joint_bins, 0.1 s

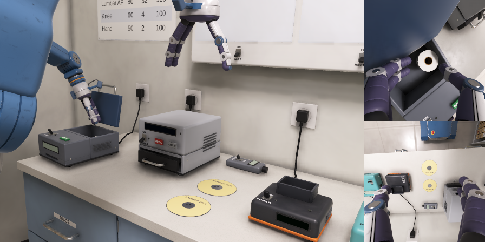R joints 162 0 78 0 -82 -90, 546 -225 382, 0 0 -100, 0 100 0, 126, tips 0 -75 146, 12 74 147, -12 74 147. L joints 117 22 48 18 -66 24, 707 335 135, 18 -40 -90, -64 -74 21, 55, tips 0 37 145, 12 -33 146, -12 -36 146. Torso joints 735. Camera -65 -628 409, 79 57 -22, 59 -81 3

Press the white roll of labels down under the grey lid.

128 128 129 130 129 127 240 128 133 128 128 123 128 128 123 128 131 130 133 126 130 129 147 128 135 128 128 119 127 128 121 128 128
